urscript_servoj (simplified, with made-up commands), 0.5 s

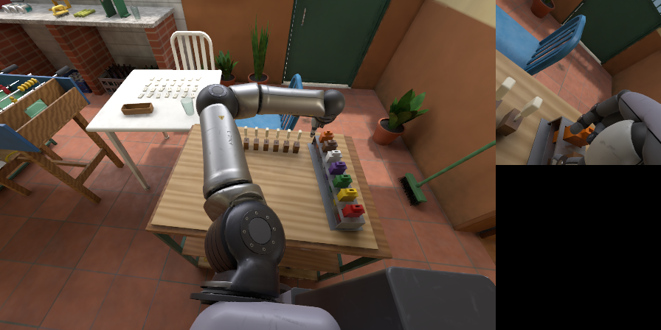R joints 117 64 -107 102 115 -65 -70, -139 -612 961, 0 0 -100, -30 -95 0, 16, tips 13 19 104, 13 59 105, 5 36 62, -8 33 56. Torso joints 753. Base. Head -85 52. Camera 56 -78 1419, 5 -61 -79, -100 -9 0
servoj([2.0333, 1.1128, -1.8762, 1.7880, 2.0132, -1.1353, -1.2249])
rq_move(203)
set_thumb([0.013, 0.019, 0.104])
set_index([0.013, 0.059, 0.105])
set_middle([0.005, 0.036, 0.062])
set_ring([-0.008, 0.033, 0.056])
set_torso([0.753])
set_base([0.000, 0.000, 0.0000])
set_head([-1.4841, 0.9074])

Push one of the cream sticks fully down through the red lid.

servoj([2.0657, 1.1979, -1.8126, 1.5411, 2.0404, -1.1488, -1.3622])
set_index([0.013, 0.060, 0.105])
set_middle([0.005, 0.037, 0.062])
set_ring([-0.008, 0.034, 0.055])
